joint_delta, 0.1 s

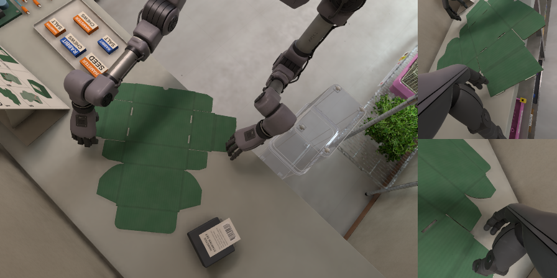R joints 56 -2 35 9 -68 -31, 706 -233 900, -15 -15 -98, 85 48 -21, 60, tips 15 10 125, 24 84 126, 5 85 125, -14 85 122, -36 85 109. L joints 8 -4 117 12 -104 -49, 446 229 906, -2 25 -97, -62 75 21, 96, tips 15 12 123, 26 -106 124, 5 -105 126, -16 -106 122, -40 -102 103. Torso joints 492. Base. Camera 861 175 1961, -32 -6 -95, -54 83 13

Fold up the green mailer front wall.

R497500518499485503501t500500500i500501500m500500500r500500500l500500500 L507499508500486503500t500500500i500500500m500501500r500500500l500500500 T484
